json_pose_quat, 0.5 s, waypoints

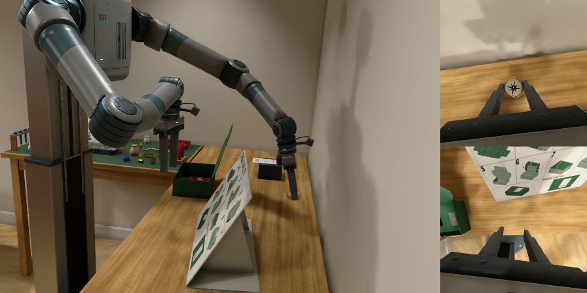R 370 -40 212, 0 0 -100, 0 -100 0, 56. L 758 242 85, 24 5 -97, 19 -98 0, 52. Base. Camera 919 -1108 610, -32 91 -26, 94 34 6
{"right": {"position": [0.370, -0.040, 0.212], "rotation": [0.000, 1.000, 0.001, -0.001], "gripper": 0.056}, "left": {"position": [0.758, 0.242, 0.085], "rotation": [0.014, -0.988, -0.093, -0.122], "gripper": 0.052}, "base": [0.000, 0.000, 0.000]}

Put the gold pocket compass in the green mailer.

{"right": {"position": [0.371, -0.040, 0.212]}, "left": {"position": [0.619, 0.220, 0.224], "rotation": [-0.009, -0.989, 0.082, -0.123], "gripper": 0.042}}
